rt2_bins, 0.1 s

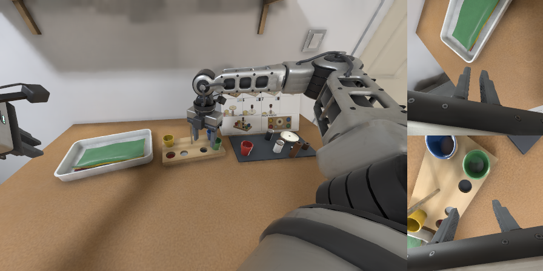R 426 -278 110, 1 0 -100, -92 -39 -1, 61. L 522 135 221, 50 0 -87, -87 0 -50, 18. Base. Head -35 38. Camera 111 -50 432, 64 -46 -61, -58 -81 0

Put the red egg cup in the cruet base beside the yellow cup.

0 121 115 127 128 128 128 113 128 128 128 128 128 128 213 128 128 128 128 128
